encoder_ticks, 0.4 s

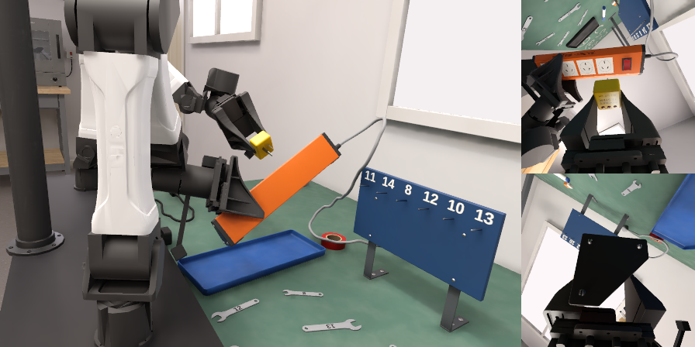R joints 65 3 145 -1 168 30, 316 -139 158, 93 -32 -17, 22 88 -43, 58. L joints 27 4 129 -32 31 -43, 386 -16 266, 6 -99 -11, 85 -1 53, 39. Camera 11 -703 424, 47 84 -28, 88 -47 6
2782,2082,3696,2033,3960,2390,58,2361,2097,3521,1689,2405,1562,39

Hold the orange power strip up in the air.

2782,2082,3696,2010,3960,2366,47,2361,2097,3521,1689,2405,1562,34
